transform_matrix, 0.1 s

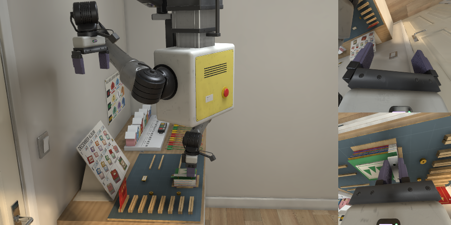R 151 -158 79, 6 4 -100, -54 84 0, 19. L 140 391 671, -3 -1 -100, -1 100 -1, 94. Base. Camera -829 1178 855, 61 -74 -27, -78 -63 -3
right matrix: -0.840 -0.540 0.060 0.151 -0.538 0.842 0.042 -0.158 -0.073 0.003 -0.997 0.079; gripper: 0.019
left matrix: -1.000 -0.008 -0.029 0.140 -0.008 1.000 -0.015 0.391 0.029 -0.015 -0.999 0.671; gripper: 0.094
base: 0.000 0.000 0.000

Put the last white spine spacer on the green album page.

right matrix: -0.840 -0.540 0.063 0.151 -0.538 0.842 0.039 -0.158 -0.074 -0.001 -0.997 0.071; gripper: 0.000
